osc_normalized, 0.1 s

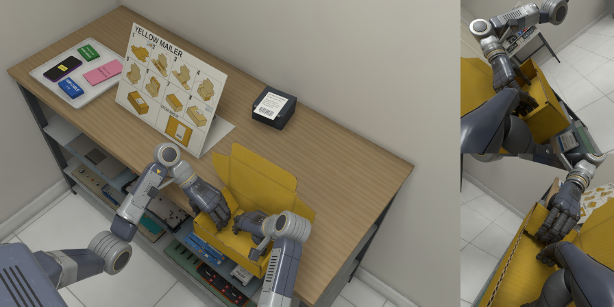R 584 -18 887, 1 1 -100, 9 100 2, 83, tips 15 -2 124, 21 96 125, 4 97 125, -12 96 122, -27 97 106. L 558 111 896, 2 -19 -98, -6 98 -19, 64, tips 15 -8 124, 20 -86 125, 4 -87 126, -13 -88 122, -27 -89 109. Base. Camera 96 -355 2011, 48 40 -78, 64 -77 0

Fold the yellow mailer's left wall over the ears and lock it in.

[0.000, -0.002, 0.000, 0.000, 0.000, 0.000, -0.42, 0.000, 0.000, 0.000, 0.000, 0.000, 0.000, 0.000, 0.000, 0.000, 0.000, 0.000, 0.000, 0.000, 0.000, 0.000, -0.001, 0.007, -0.008, 0.048, 0.007, -0.002, -0.33, 0.000, 0.000, 0.000, 0.000, 0.000, 0.000, 0.000, 0.002, -0.009, 0.000, 0.000, 0.000, 0.000, 0.000, 0.000, 0.000, 0.000, 0.000]
